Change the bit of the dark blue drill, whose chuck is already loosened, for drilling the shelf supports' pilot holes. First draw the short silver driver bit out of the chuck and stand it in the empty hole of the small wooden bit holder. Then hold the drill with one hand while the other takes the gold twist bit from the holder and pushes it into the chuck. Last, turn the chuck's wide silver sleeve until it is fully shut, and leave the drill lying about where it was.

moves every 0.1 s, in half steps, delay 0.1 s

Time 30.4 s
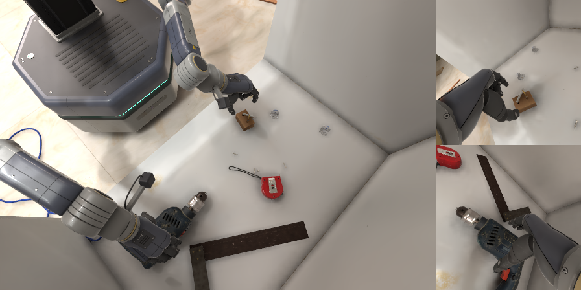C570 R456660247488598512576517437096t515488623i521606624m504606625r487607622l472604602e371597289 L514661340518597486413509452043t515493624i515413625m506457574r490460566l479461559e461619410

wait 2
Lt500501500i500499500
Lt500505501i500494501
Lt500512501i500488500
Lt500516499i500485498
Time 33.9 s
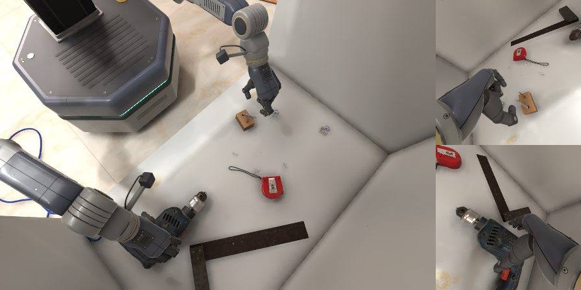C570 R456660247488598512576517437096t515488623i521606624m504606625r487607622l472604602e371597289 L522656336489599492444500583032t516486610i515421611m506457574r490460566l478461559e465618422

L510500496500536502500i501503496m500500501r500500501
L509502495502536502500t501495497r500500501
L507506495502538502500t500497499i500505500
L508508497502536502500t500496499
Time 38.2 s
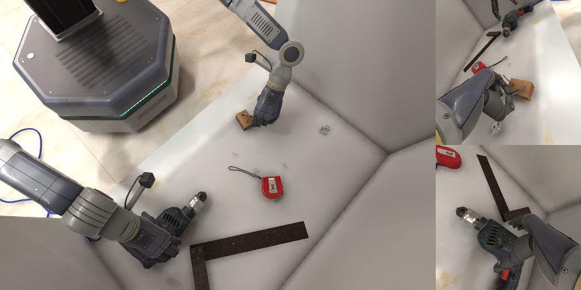C570 R456660247488598512576517437096t515488623i521606624m504606625r487607622l472604602e371597289 L525676335485599501530504595000t518462607i519446609m506456574r490459566l479461560e489603407

Lt500499498i500503498m500500499r500500499l500500499
Lt501496497i501505497m500500497r500500497l501500497
hold
Lt501494498m500500497r500500497
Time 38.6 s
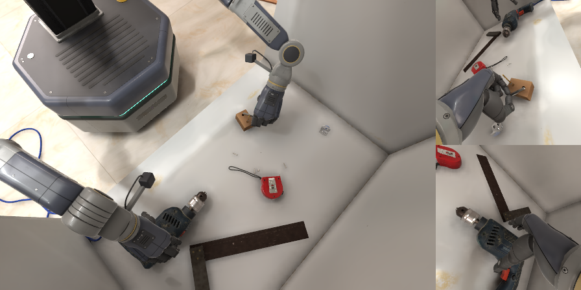C570 R456660247488598512576517437096t515488623i521606624m504606625r487607622l472604602e371597289 L525676335485599501530504595000t518463606i519448608m506456573r490459565l479461559e489603407

Lm500500497r500500497l501500498
Lm500500497l500500498
Li501505497m500500497r500500497l500500498
Lm500500497r500500497l500500498
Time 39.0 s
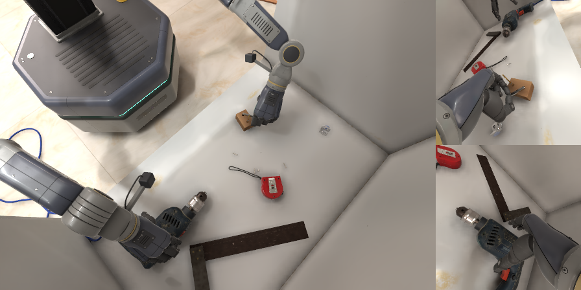C570 R456660247488598512576517437096t515488623i521606624m504606625r487607622l472604602e371597289 L525676335485599501530504595000t518463606i519448608m506456569r490460561l479460556e489603407

Le509492505
Lm500500497r499499497l500499498e516486512
Le518484513
Le518484511
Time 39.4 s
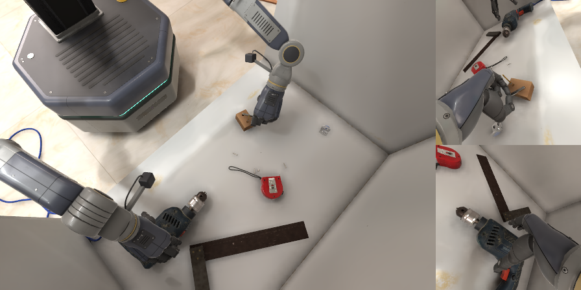C570 R456660247488598512576517437096t515488623i521606624m504606625r487607622l472604602e371597289 L525676335485599501530504595000t518463606i519448608m507456566r491460559l479460554e491602408

Lm500499498r500499499l500499498e520482509
Le519480507
Le519480505
Lr500498499e519480505
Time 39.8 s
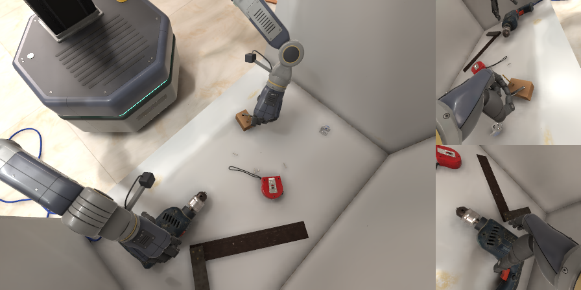C570 R456660247488598512576517437096t515488623i521606624m504606625r487607622l472604602e371597289 L525676335485599501530503595000t518463606i519448608m507456564r490459557l478459552e495598411

Le519480503
L498498500e516478502
Le516476498
L500496500
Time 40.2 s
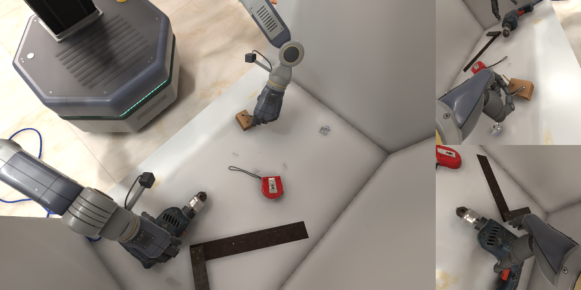C570 R456660247488598512576517437096t515488623i521606624m504606625r487607622l472604602e371597289 L525676335485599501530503595000t518463606i519448608m507455563r490457556l478459551e500593412

L502492500
L502484500
L504472499
L506466499500500498500
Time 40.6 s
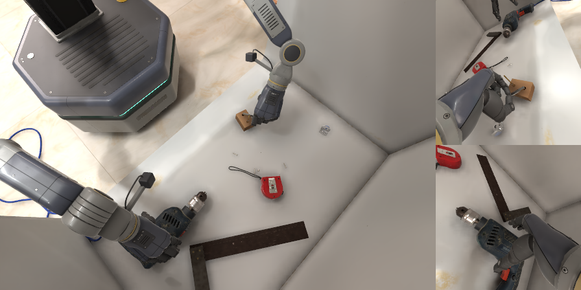C570 R456660247488598512576517437096t515488623i521606624m504606625r487607622l472604602e371597289 L525675335485599501530504595000t518463606i519448608m507455563r490457556l478459551e501591413

L504464499499500494500
L502464500496500486500e512484537
L498464500495498481500e511484547
R500496502 L496466501494498477500
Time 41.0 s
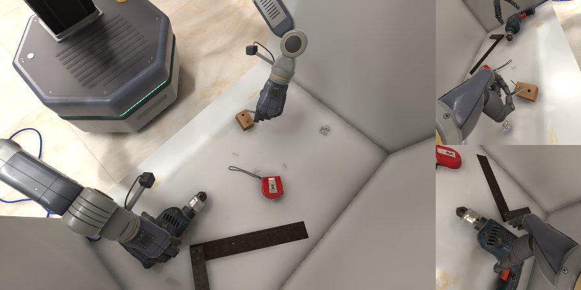C570 R456660247488598512576517437096t515488623i521606624m504606625r487607622l472604602e371597289 L526668335489599500530503595000t518463606i519448608m507455563r490457556l478459551e503588419

R499490504501498496500 L494468501494498473500
R499480506503494491500 L492470503493498471500
R500474512504490487500 L490470504493498471500
R500474514503488483500 L490472502493498469500
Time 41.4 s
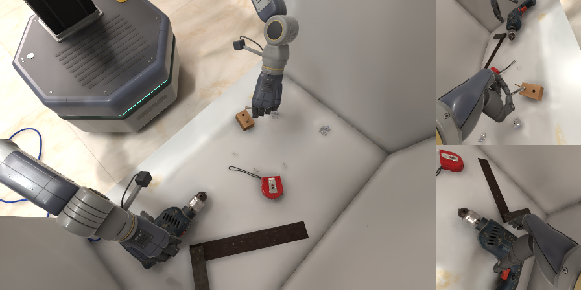C570 R456659247490599513577516438096t515488623i521606624m504606625r487607622l472604602e369597289 L526661335508600496529502596000t518463606i519448608m507455563r490457556l478459551e505585430

R500480516505486481500 L490476502493500469500e510472525
R501488518507486481500 L490478504493500471500
R500496516507486479500 L488484504493498471500
R498504514505486479500 L488488502491498471500
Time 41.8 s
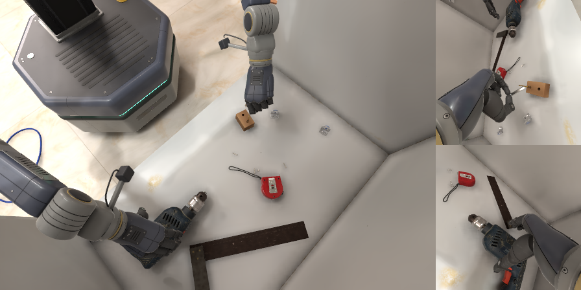C570 R456654250501599516584508446096t515488623i521606624m504606625r487607622l472604602e364600292 L525655336531595491528500596000t518463606i519448608m507455563r490457556l478459551e506579437

R498508514505486481500 L488492502491498469500
R500510514507484481500 L488496504493498469500
R500510514507484479500 L488500502493498469500
R498508514505486479500 L490502504493498469500
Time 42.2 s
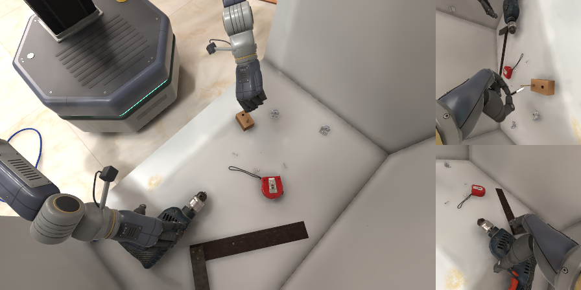C570 R457655254515596522590495458096t515488623i521606624m504606625r487607622l472604602e361604296 L523653336554583486527499596000t518463606i519448608m507455563r490457556l478459551e497591443

R498510514505486479500 L490502504493498469500
R500510512505486481500 L488502504495498466500
R502508512506488485500 L488504504495498466500e411556502
R502504510504492487500 L488504504493498469500e413546499
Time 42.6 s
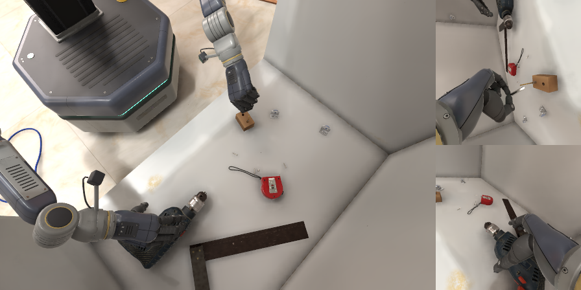C570 R457657257526593527593484466096t515488623i521606624m504606625r487607622l472604602e361607300 L521653336570570483525499597000t518463606i519448608m507455563r490457556l478459551e478606445

R499504506501494492500 L488504504493498469500t500494496i501504498
R498502502501496496500 L488502504493498471500
R500500502 L490502502494498475500e419526484
L494502501496498476500e448514488
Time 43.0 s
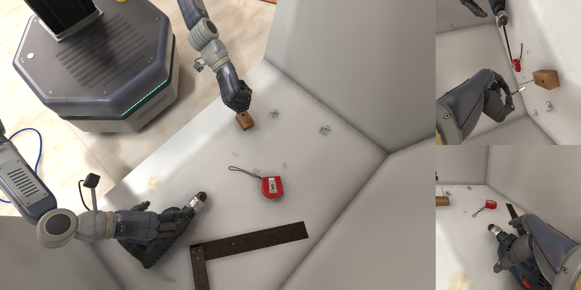C570 R458658259532589531593477472096t515488623i521606624m504606625r487607622l472604602e362608301 L519653337586548481523498597000t518463606i520448608m507455563r490457556l478459551e457615444

L494502501497498478500
L492504503497500478500
L492504503497500478500
L494508501497498480500
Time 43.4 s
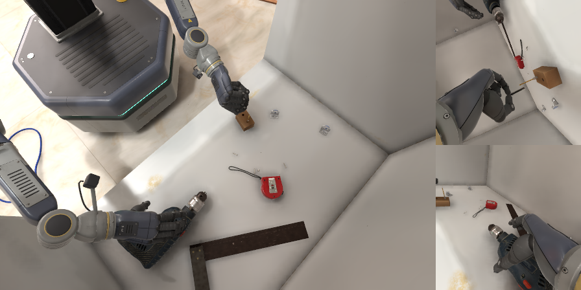C570 R458658259532589532593477472096t515488623i521606624m504606625r487607622l472604602e362608301 L518653337593532481521497598000t518463606i520448608m507455563r490457556l478459551e449617443

L494514501495498483500
L494518501496500484500
L496522501496500486500e530496495
L496524501496500490500e529496493
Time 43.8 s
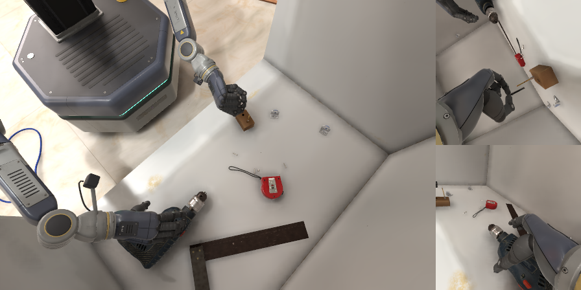C570 R458658259532589532593477472096t515488623i521606624m504606625r487607622l472604602e362608301 L516655337596520481520497598000t518463606i520448608m507455563r490457556l478459551e453617443

L498522500e521498493
L500518500e515498494
L500512500e514498496
L500506500e512498498
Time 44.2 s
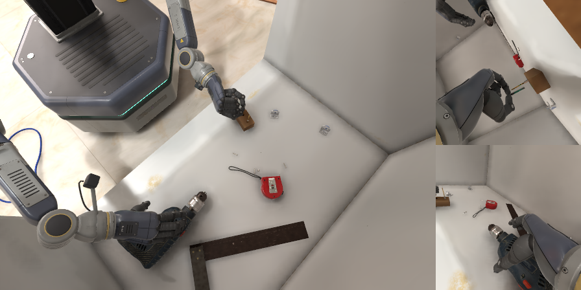C570 R458658259532589532593477472096t515488623i521606624m504606625r487607622l472604602e362608301 L516660337597515480520498598000t518463606i520448608m507455563r490457556l478459551e458616441

L500502500e510498498
Le508498501
hold
hold
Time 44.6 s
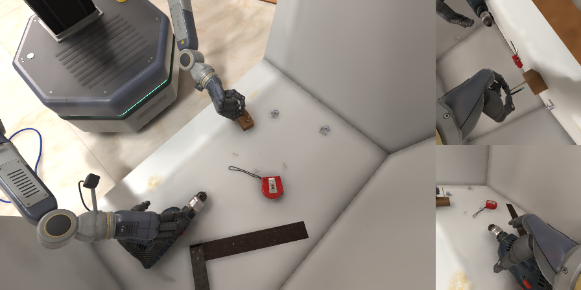C570 R458658259532589532593477472096t515488623i521606624m504606625r487607622l472604602e362608301 L516662337597515480520498598000t518463606i520448608m507455563r490457556l478459551e460616441

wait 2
L500504502
L500508502
L500508500498500500500
L500506500
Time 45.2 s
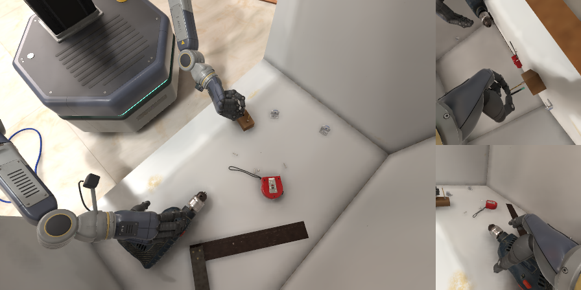C570 R458658259532589532593477472096t515488623i521606624m504606625r487607622l472604602e362608301 L516663338597515481520498598000t518463606i520448608m507455563r490457556l478459551e460616441

hold
hold
L500500500
hold
hold
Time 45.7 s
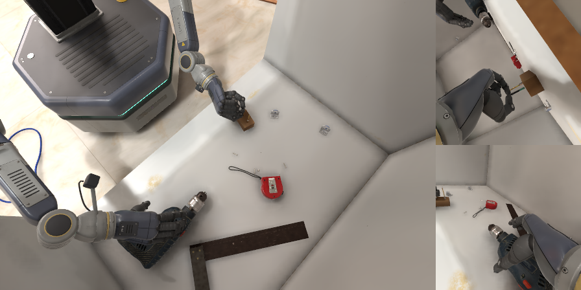C570 R458658259532589532593477472096t515488623i521606624m504606625r487607622l472604602e362608301 L516664337597515480520499598000t518463606i520448608m507455563r490457556l478459551e461616440

hold
L500502500
L500504500
L498504500
L498504500
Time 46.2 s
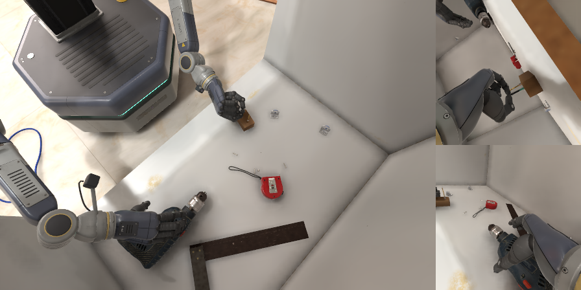C570 R458658259532589532593477472096t515488623i521606624m504606625r487607622l472604602e362608301 L516664337597515480520499598000t518463606i520448608m507455563r490457556l478459551e461616440

hold
hold
hold
L500508500
L500518500
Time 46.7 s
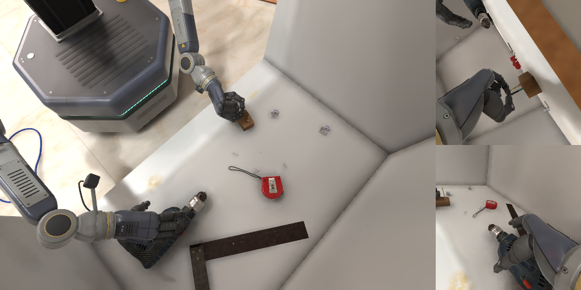C570 R458658259532589532593477472096t515488623i521606624m504606625r487607622l472604602e362608301 L516665337597515480520499598000t518463606i520448608m507455563r490457556l478459551e461616440

L500522500
L500520500t500495497i500503499
L498512500t500498499i500501500
Lt500501500i500499500
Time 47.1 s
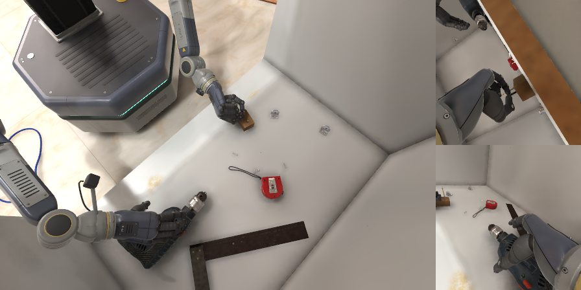C570 R458658259532589532593477472096t515488623i521606624m504606625r487607622l472604602e362608301 L516669337597515480520499598000t518463606i520448608m507455563r490457556l478459551e462617437

Lt500503500i500498500
Lt500504500i500496499
Lt500505500i499492500m500501502r500501502l500501501
Lt500502500m500501506r500502504l500501503
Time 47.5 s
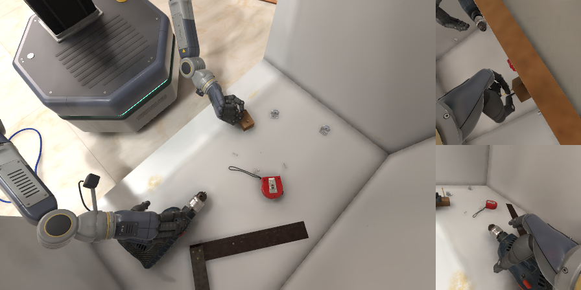C570 R458658259532589532593477472096t515488623i521606624m504606625r487607622l472604602e362608301 L516670337597515480520499598000t518465606i520445608m507455563r490457556l478459551e462617437

Li499496500m500502507r500504505l501502506
Li499499500m500501507r500502506
Lm500500505r500500504
Lm500499504r500499503l500500502
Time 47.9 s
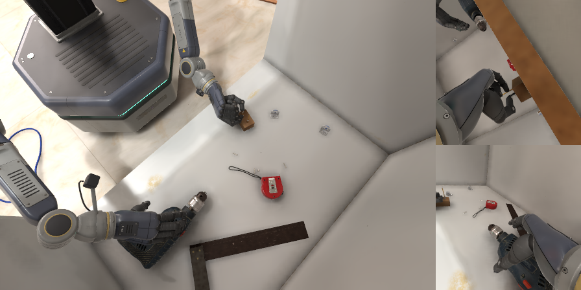C570 R458658259532589532593477472096t515488623i521606624m504606625r487607622l472604602e362608301 L516670337597515480520499598004t518467606i519439608m507457570r490460561l479461556e462617437

Lr500500502l500500502
Lr500500502
L500496500r500500502l500500502
R500496498498502502500 L500482500
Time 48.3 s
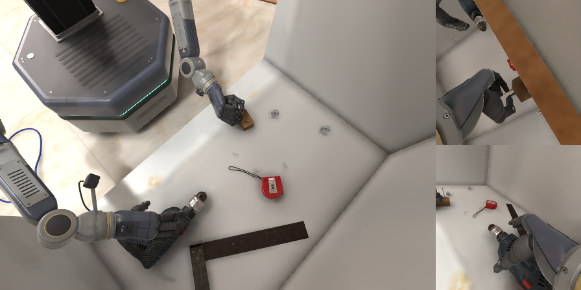C570 R458658259532589532593477472096t515488623i521606624m504606625r487607622l472604602e362608301 L516670337597515480520499598004t518467606i518439608m507456574r490460565l479461558e462617437

R499492496497506509500 L500470500t500501501i500499500e492496515
R499488492495512517500 L501470494501500504500e485500510
R500484486493516521500 L502476486501498508500t500502500i500498500
R500482484494518525500e492478475 L501486480500498512500
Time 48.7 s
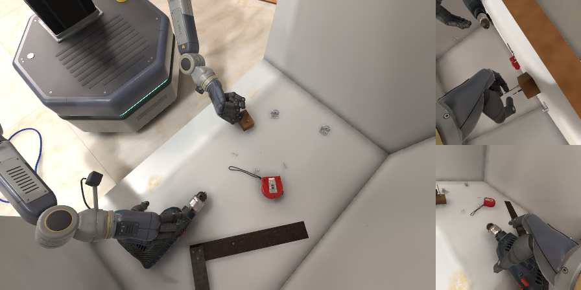C570 R458657258527592528593483467096t515488623i521606624m504606625r487607622l472604602e361607300 L516665337597516480520499598005t518468607i518438608m507456574r490459566l478461560e460616439

R500484484492520528500e499474470 L501494480500498512500
R499488482490520528500 L502498484500500510500t500501500
R501494480492520528500 L500498488499500508500
R501498478492522528500
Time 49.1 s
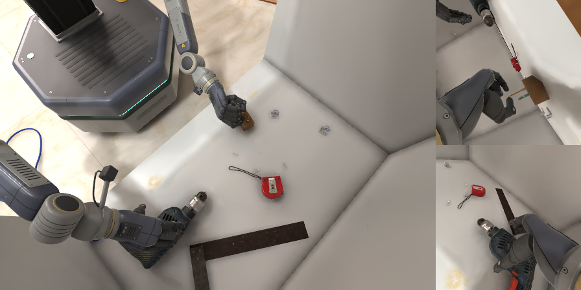C570 R457654254511597520589499455096t515488623i521606624m504606625r487607622l472604602e361602294 L517664333595524482519500598008t518469606i518437608m507456574r490459566l478461560e456618437

R501502478492520528500 L502498498
R499504480493516523500
R499506482495514517500 L498500500
R498504488496510513500
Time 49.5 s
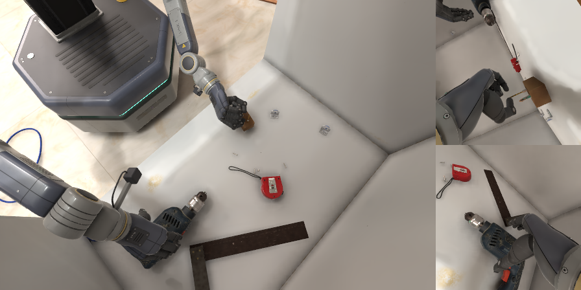C570 R456655249494599514580513442096t515488623i521606624m504606625r487607622l472604602e367597289 L517664332595526482519500598008t518469606i518437608m507456574r490459566l478461560e455618436

R499502494497506509500
R500502498499502504500
R500500498498500502500
hold
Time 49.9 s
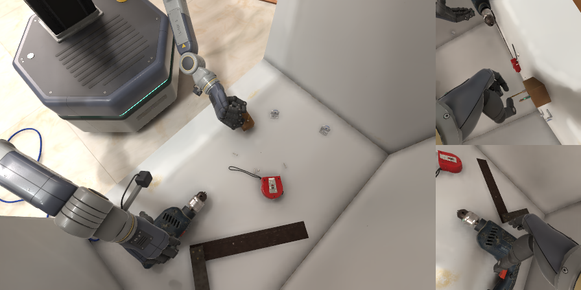C570 R456656247488598513576518437096t515488623i521606624m504606625r487607622l472604602e370595288 L517664332595526482519500598008t518469606i518437608m507456574r490459566l478461560e455618436

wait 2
Rt500499500i500502500
Rt500493497i500508496m500504498r500502499
Rt500485492i500515491m500513492r500509495l500505497
Rt501480487i500520486m500518488r500513492l499509494
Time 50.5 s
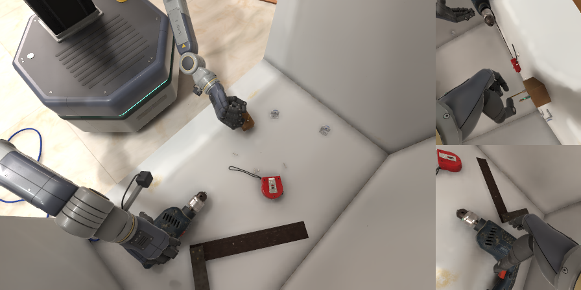C570 R456656246487598512576518437096t515486622i521607624m504607625r487607621l472604602e371595288 L517664332595526482519500598008t518469606i518437608m507456574r490459566l478461560e455618436

Rt500482486i500519485m500518486r500520486l498516486
Rm500513490l498516484
Rr500510492
Rr500504496
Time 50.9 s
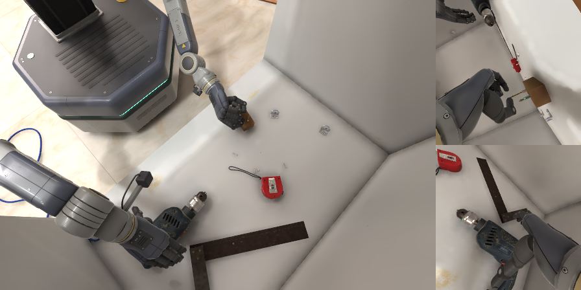C570 R456656246488598513576518437096t515465608i521628609m504628610r487627608l471618592e371595288 L517664332595526482519500598008t518469606i518437608m507456574r490459566l478461560e455618436

hold
R500502500t500502501i500499501m500499501r500499501l499502498
R500506500t500505503i500497502m500497501
R500514502t500505505i500495505m500494505r500495505l501497503
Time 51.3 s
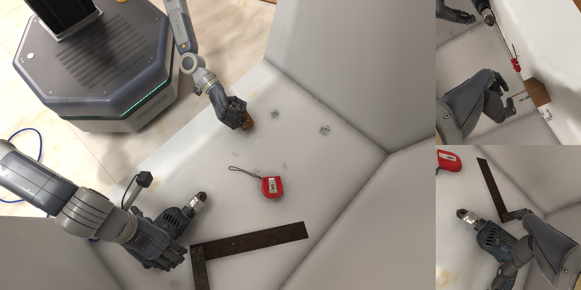C570 R456656246488598512576518437096t515463606i521629607m504631608r487631605l470622587e371595288 L517664332595526482519500598008t518469606i518437608m507456574r490459566l478461560e455618436

R500524502i500495504r500494505
R500534502t500509507i500489508m500489509r500488508l502491509
R500538500t500509506i500494504m500495504r500493505l501497503
R500536500t500509506i500488508m500489508r500489507l501491507
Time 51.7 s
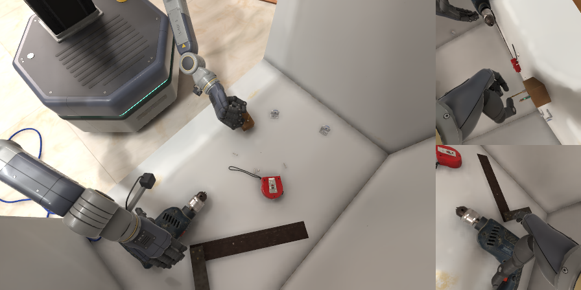C570 R456662247487598513576518437096t515470612i521622613m504623614r487623611l471618591e372597289 L517664332595526482519500598008t518469606i518437608m507456574r490459566l478461560e455618436

R500534500i500497503m500495504r500496503l500495504e509502503
R500534500t500504502i500491506m500494503r500495503l500494505
R500532500t500504502i500495503m500494503r500496503l500495504
R500528502t500507504i500493504m500494503r500496503l500495504
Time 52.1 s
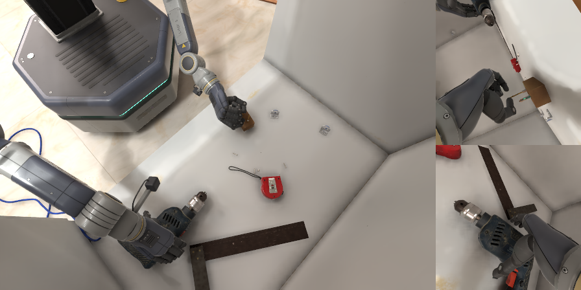C570 R456670246487598513576518437096t515480619i521614620m504614621r487614617l472611597e374598290 L517664332595526482519500598008t518469606i518437608m507456574r490459566l478461560e455618436

R500520500r500495503l500496503
R500514500i500495502m500497501r500495502
R500508500t500512502i500491503m500494502
R498504500t500502501i500499500m500501500
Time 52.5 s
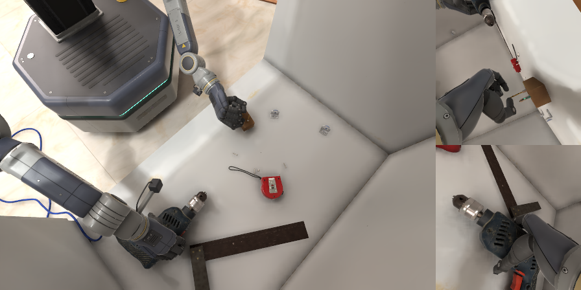C570 R456675246487598513576518437096t515486622i521607624m504608624r488608621l472605602e376598291 L517664332595526482519500598008t518469606i518437608m507456574r490459566l478461560e455618436

Rt500509503i500497501m500498501
R500500500t500495499i500504499m500501500
hold
Rt500498499
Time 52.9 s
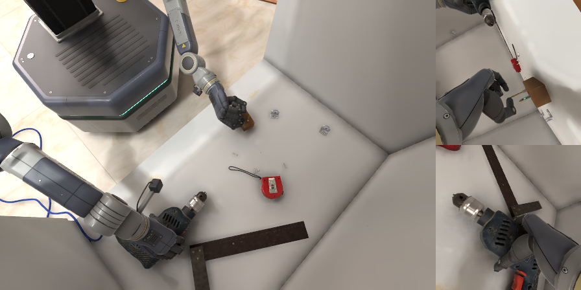C570 R456676246487598513576518437096t515489623i521604625m504606625r488607621l472605602e376599291 L517664332595526482519501598008t518469606i518437608m507456574r490459566l478461560e455618436

hold
hold
Rt500503501i500496501m500495500r500494500l500496502 L508500499t500499500i500501500
Rt500506502 L514504498
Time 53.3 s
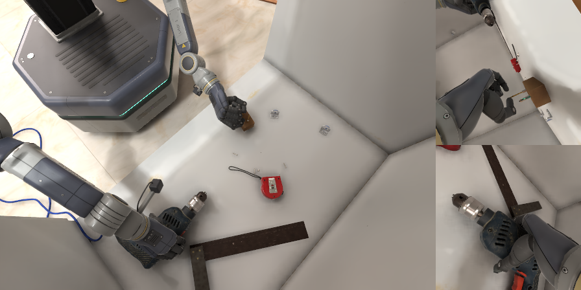C570 R456676246488598513576518437096t515487623i521606624m504606625r488607621l472605602e376599291 L517664332595526482519500598008t518469606i518437608m507456574r490459566l478461560e455618436

Rt500511502m500495500r500495500l500498501 L516506496t500497499i500503499m500500499r500500499l501500499
Rt500505501i500494500m500495500r500494500l500501500 L516506498t500498500i500501500m499500500r500501500l501500500
Rt500501500i500494500m500495500r500494500 Lt500498499i500502499l500500499
Rt500499500i500495500m500495500r500494500 L502500500t500500501i499500500m500500501r500500501l500500501
